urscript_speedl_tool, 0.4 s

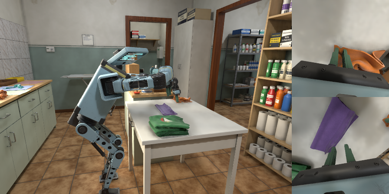R 204 329 1399, 14 99 1, 51 -8 85, 27. L 327 454 1634, 19 98 2, -9 0 100, 13. Base. Camera 1291, 0 25 97, 100 -1 0

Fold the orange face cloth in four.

speedl(in_tool([0.000, 0.000, 0.000, 0.00, 0.00, 0.00]), a=5) # right
rq_move(193) # right
speedl(in_tool([-0.001, 0.000, 0.000, 0.00, -0.02, 0.00]), a=5) # left
rq_move(237) # left
set_base([0.000, 0.000, 0.000])
